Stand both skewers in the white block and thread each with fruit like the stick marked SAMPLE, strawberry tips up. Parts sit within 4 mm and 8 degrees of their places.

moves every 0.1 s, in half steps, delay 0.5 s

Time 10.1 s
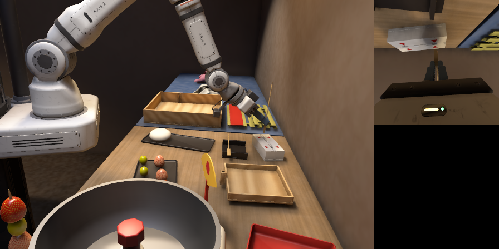C520 R571580476577563507491500600009e480462467

hold
hold
hold
hold
R500514500
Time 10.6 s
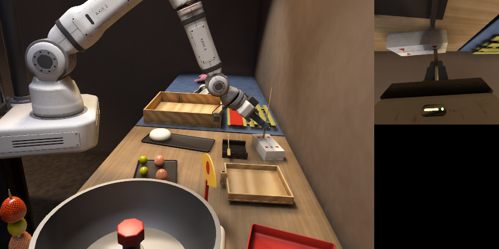C520 R572584476577564506491500600009e482465468

R498528501
R498528501
R498520501
R498510501
hold
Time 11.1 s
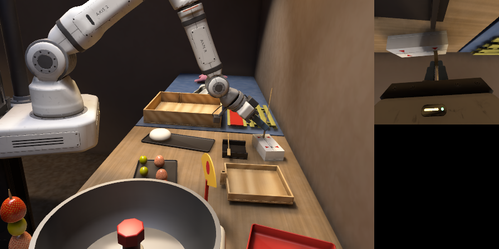C520 R572586476577564506491500600009e483466468

hold
hold
R500500500500500500518
hold
hold
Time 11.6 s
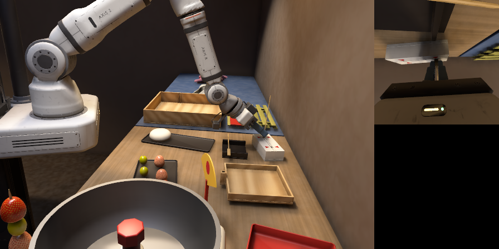C520 R571590476577563506491501600009e485469468

hold
hold
hold
R488492498
R472478497
R457464497499496503500
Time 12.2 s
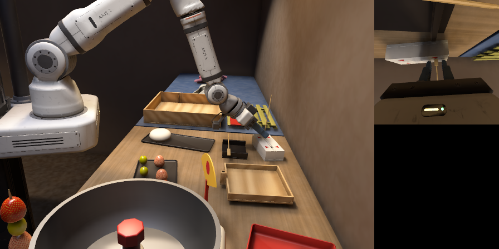C520 R571590476577563506491501600027e485469468

R447460494493492509500
R449466493489486515500
R461480495485482522500
R473492494482480523500
R481496495481478521500
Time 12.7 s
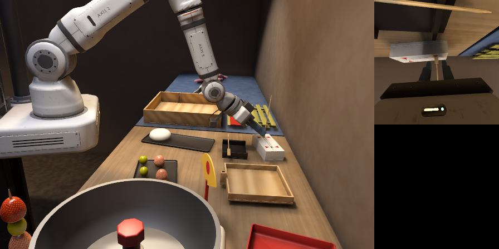C520 R566586476577564507490501600027e481464468

R481496495481478521500
R480498493479478522500
R482498494478478520500
R485500496478478520500
R486502497478478520500
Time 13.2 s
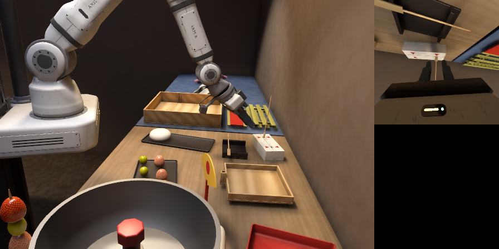C520 R556581474562578508473512596027e473455465

R485502496478478520500
R485502496478480520500
R487502495478480520500
R487502495477478518500
R485504496476478519500
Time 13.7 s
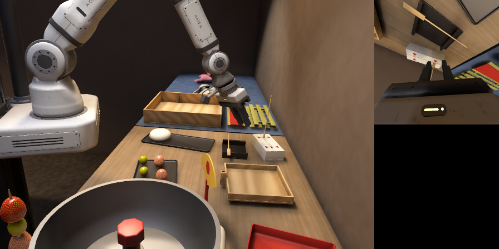C520 R552581473545589503450522584027e471453466

R488504497476480519500
R488504497476482521500
R489502494476482521500
R487504495476480519500
R487504495476480519500
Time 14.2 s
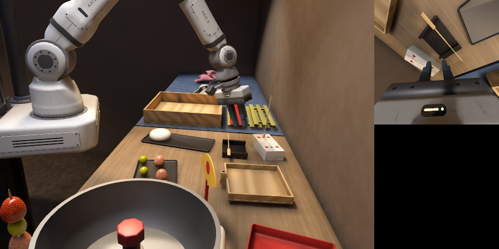C520 R548582472528596491430527566027e472454469

R489504494476482519500
R489506494476484519500
R489504494476484519500
R487504495474484520500
R489506494474484520500
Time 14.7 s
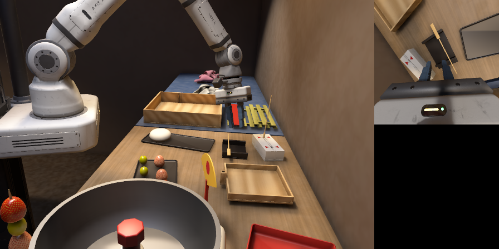C520 R544583470513595473415525546027e475458473

R489506494474484520500
R488506492473484523500
R488506492474486520500
R490508491476488519500
R492506491478492516500
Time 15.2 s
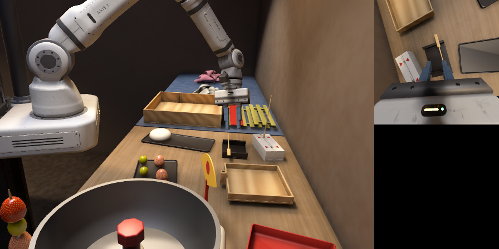C520 R541584469502588452405516527027e479464480

R494508492483494512500
R496506495490496507500
hold
hold
hold
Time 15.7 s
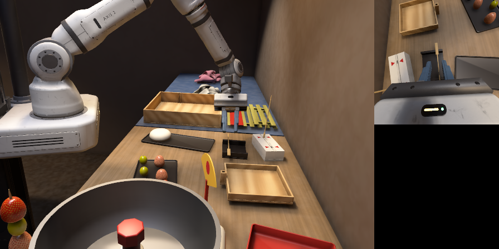C520 R538586466493574433401503513027e483473486

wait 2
R499512487
R500524474
R499530468
R497530468
R497526473
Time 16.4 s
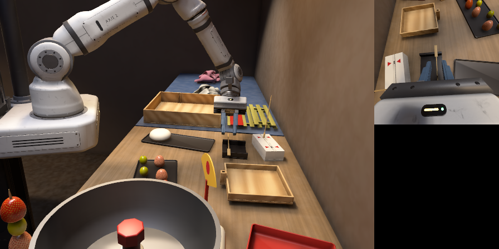C520 R538587466492571430401501511027e484475487

R497524477
R497518484
R499512487
R501508491
R499504494
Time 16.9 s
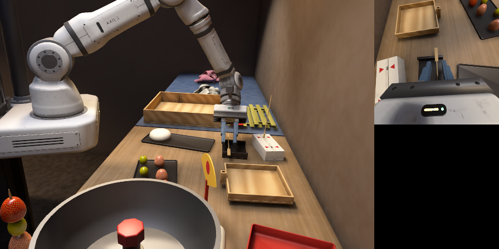C520 R538594458492571430401501511027e488478484

hold
hold
R498500501500500500474
hold
hold
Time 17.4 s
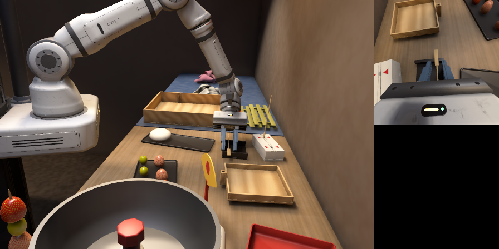C520 R537597455492571430401501511027e489480482

R500498500
hold
hold
R500500500
hold
hold
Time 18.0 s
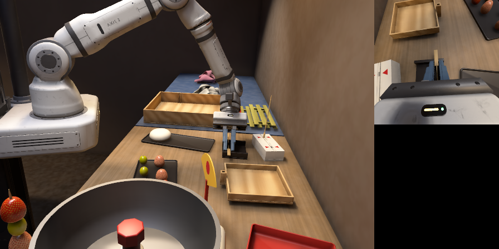C520 R537597455492571430401501511009e489480482

R500476500
R500454500502502499500
R508448503509506490500
R517456504515510478500
R524464505519512474500
R524472505521514474500
R526478504521514474500
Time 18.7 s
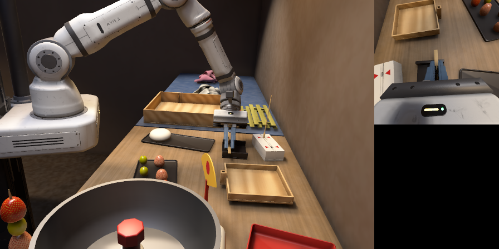C520 R537592455492571430401501512009e487476482

R526480504522514475500
R523480503522514475500
R523482503522516475500
R523484503522516475500
R525484502522516475500
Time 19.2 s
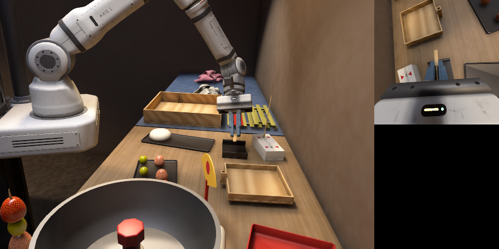C520 R543584456503583444405520525009e481466476

R524486501523518477500
R525486502523518477500
R524488501523518477500
R522488501523518477500
R522488501524518479500
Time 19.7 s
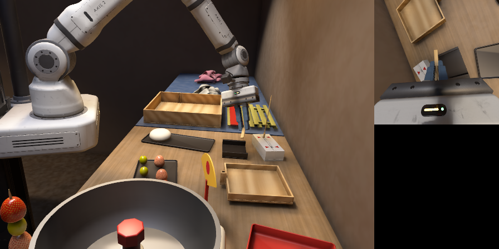C520 R550579457516590460417534544009e476459470

R522490500524518479500
R523492499524518479500
R523492499524520479500
R522492500524520479500
R522494500524518481500
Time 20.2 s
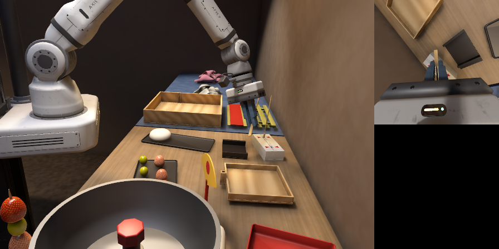C520 R556576458530592476434538565009e473455465

R523496499524518481500
R523498497524520481500
R521500498524520481500
R521500498525520483500
R522504500527520482500
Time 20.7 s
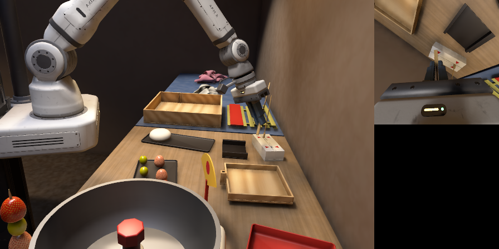C520 R563574457544589490454532583009e472454461

R522508500527520482500
R521512498524518485500
R519516498522516486500
R514520498518512490500
R508522499511508495500
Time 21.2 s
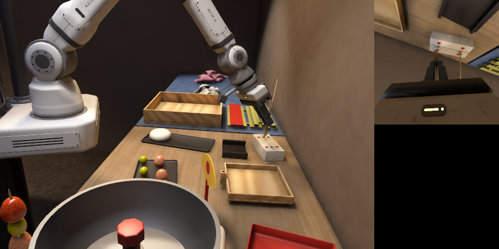C520 R569574457558581500476517596009e474455458

R504514500
R502508499502502499500
hold
hold
hold
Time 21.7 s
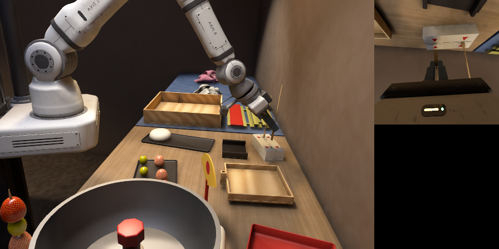C520 R573579457567574506490501600009e478460456

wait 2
R500510500
R500518500
R500520500
R499514498
R499512498
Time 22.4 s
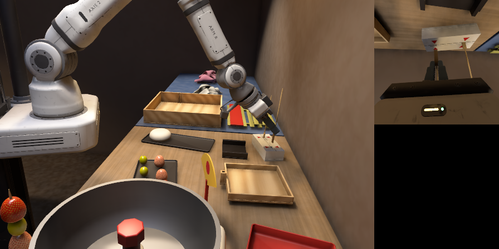C520 R574580456567574506491500600009e479461456

R500510500
hold
hold
hold
R498514501
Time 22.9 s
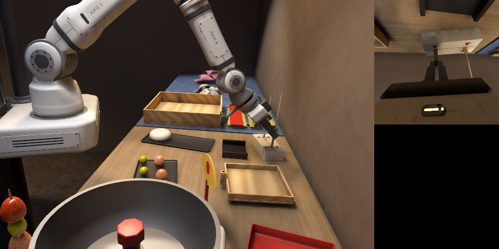C520 R573584456567574506491500600009e482464455

R498528501
R498530501
R498520501
R497510499
hold
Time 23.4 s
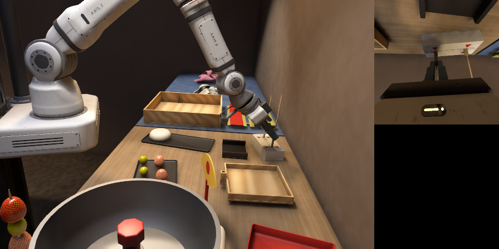C520 R573586456567574506491500600009e482465455

hold
R498500501498500501500
hold
hold
R498500501500500500518
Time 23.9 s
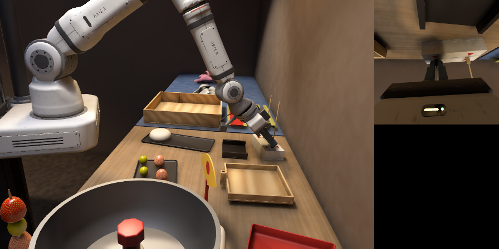C520 R573591456567574506491500600009e485468455

hold
hold
hold
hold
hold
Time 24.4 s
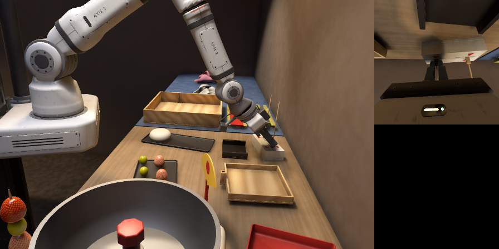C520 R573591456568573505491501600009e485468456

R497496499
R484482498
R465466495501500502506
R440454493497500508500
R419454489494498516500
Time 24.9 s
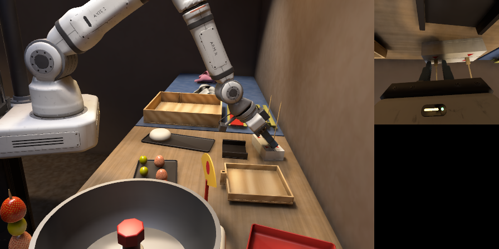C520 R573591456567574505491501600027e485468456

R407468485491498524500
R399484482487498531500
R400494484487498536500
R402498485487496536500
R404502484487496536500
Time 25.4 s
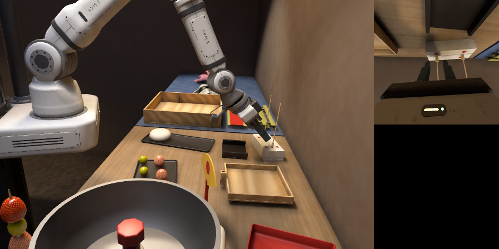C520 R561582455563577504491502600033e475457455

R406504484488496538500
R408506483490496539500
R412506483490496539500
R415506484490496539500
R416508486492496538500
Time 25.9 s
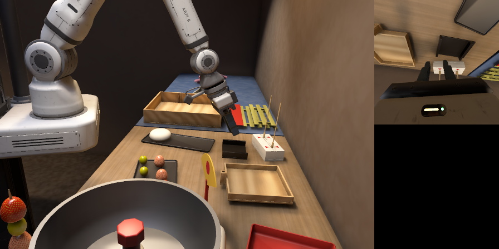C520 R535580450537593496486510599033e463446456

R418510485494498537500
R421510484494498537500
R424510485495498539500
R426512486495498539500
R429512487497498538500
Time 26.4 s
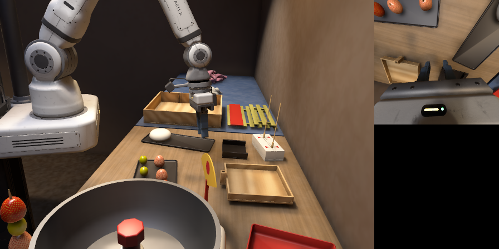C520 R511581446504599489478512597033e459444456

R432514488497500538500
R436516488498500536500
R443520488499500533500
R454520489500502526500
R471518493501502517500
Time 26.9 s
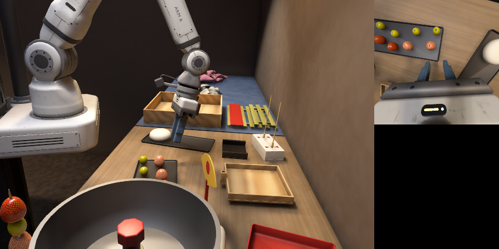C520 R490584442470594484473507596033e464447455

R486510497499500509500
hold
R498500501500500500500
hold
hold
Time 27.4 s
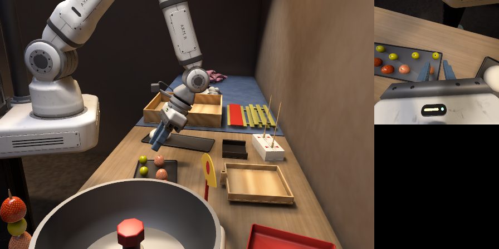C520 R477589440446583485473500596033e473454452

hold
R491510493
R480522489
R476528489
R476530491
R479526492
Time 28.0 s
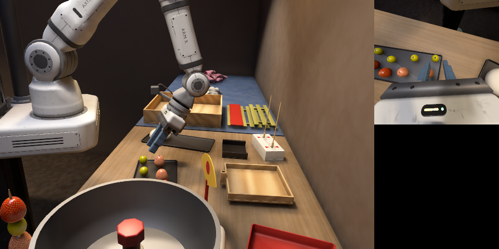C520 R476589440445582484473500596033e473455452

R485520496
R492512497
R497506499
hold
hold
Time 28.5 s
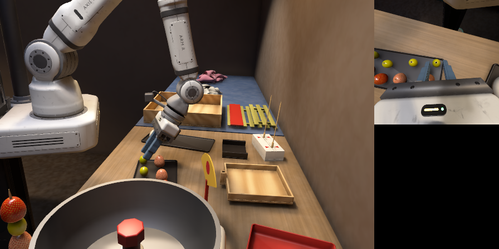C520 R471596437445582484473500596033e477459450

R500500500500500500497
R500500500500500500496
hold
R498498501500500500497
hold
R500500500500500500497
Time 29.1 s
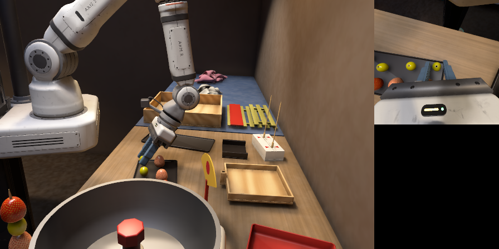C520 R469598437445582484473500596033e478460449

hold
hold
hold
hold
R500476500
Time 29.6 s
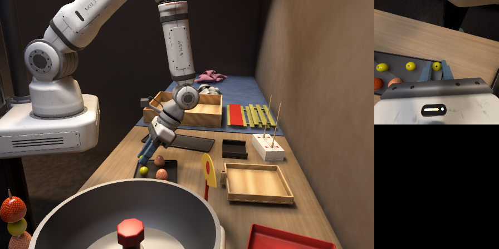C520 R469598437445582484473500596025e478460449

R505452502501496497500
R523446514502484495500
R543450525501472493500
R557456532502466495500
R561460535503464497500
R563464536503464497500
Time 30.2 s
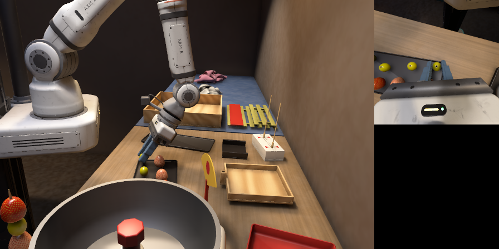C520 R470593437446582484472500596024e474456450

R568466538503462497500
R571466539504462498500
R574466540504464498500
R577464543502464499500
R580464544500462500500
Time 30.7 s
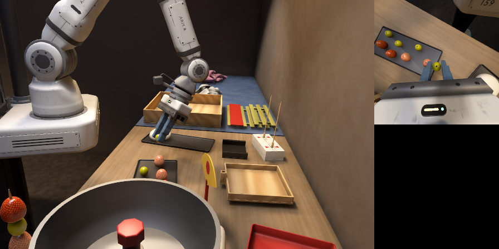C520 R485581445457585471444500583024e466449461

R585464546500462500500
R589464547500464500500
R590464548500466500500
R590466548498466501500
R592466548498468501500
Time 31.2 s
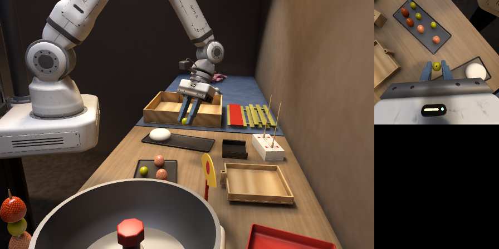C520 R505572457470586460419499558024e465449470

R592466548498468501500
R594466547496470500500
R594466547496472500500
R595466544496474500500
R595468540495474498500
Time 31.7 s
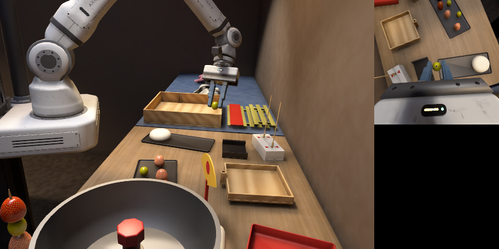C520 R530562470483586451404498529024e469454478

R593470534495476498500
R587472526497480497500
R567482508497488497500
R541492495
R520496491
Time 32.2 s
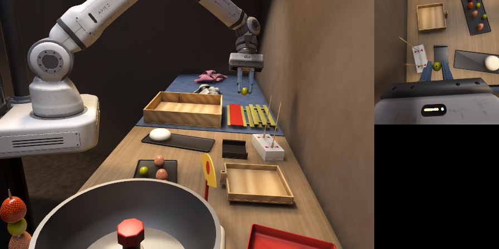C520 R556553482496584445400498504024e478465485

R508498494
R501500497499498498500
hold
R500498500
hold
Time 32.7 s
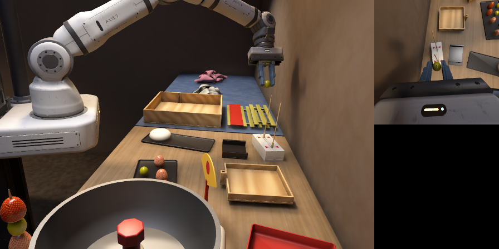C520 R571549484503582443400499494024e485476488

hold
hold
R501502478499500503500
R505504456499500507500
R506512452
R503518466500500504500
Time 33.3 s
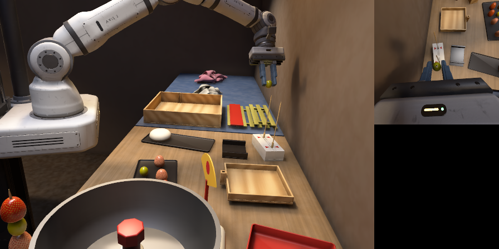C520 R572549484504582443400500493024e485476487

R499522483
R499528494
R497542499
R496556502
R496568500
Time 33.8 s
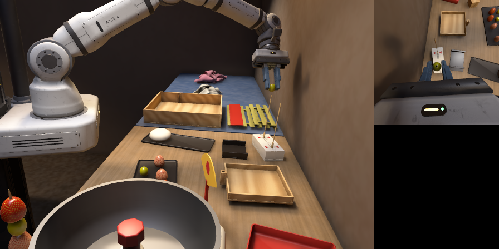C520 R572551475500582443400496493024e487477484

R496572500
R496572500
R496570500
R495564498
R496556500
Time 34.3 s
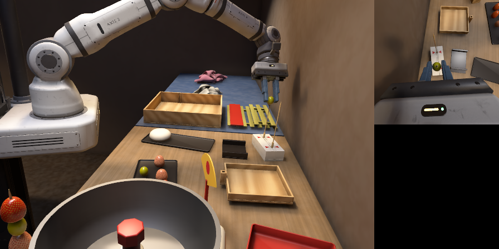C520 R572564474500582442400495493024e489481484

R497540499
R498524501
R497510499
hold
R500500500
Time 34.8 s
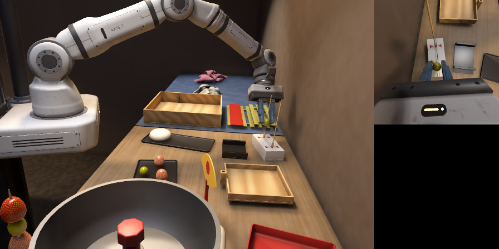C520 R571583474500582442400495493024e493489485

hold
R500500500500500500511
R500498500
hold
hold
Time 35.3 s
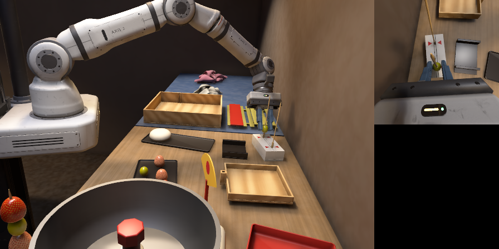C520 R570586474500582442400495493024e493490485

hold
hold
R499498503
R499486518
R495472535500500500505
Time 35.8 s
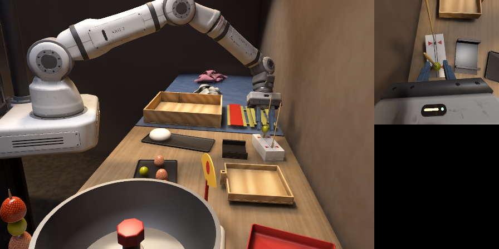C520 R570586474500582442400495493035e493491485

R479456542501500497500
R458446533502502495500
R430452508500506496500
R410470482500512496500
R404484463500514496500
R403490457501516497500
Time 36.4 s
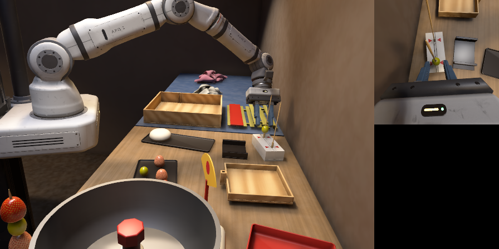C520 R569581480501582443400496493037e491487488

R402496455501518497500
R405500451503518497500
R406504449503520497500
R406506447501520497500
R408510448501522497500
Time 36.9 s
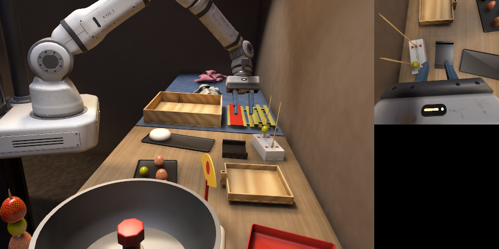C520 R546573476499582443400501503040e478466485

R409514445501524497500
R411518444502524499500
R411520444500524500500
R413524444501526502500
R416530445501528502500
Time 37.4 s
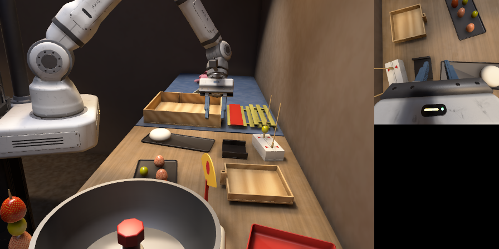C520 R520574462492583445402505521040e468453478

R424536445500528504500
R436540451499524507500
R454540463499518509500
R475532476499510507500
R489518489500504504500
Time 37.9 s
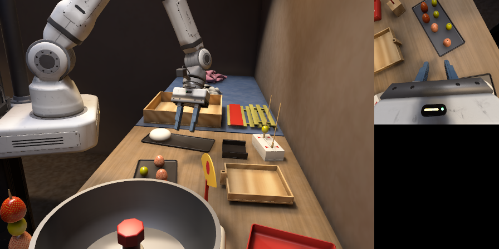C520 R496580447480584450410505544040e465449469

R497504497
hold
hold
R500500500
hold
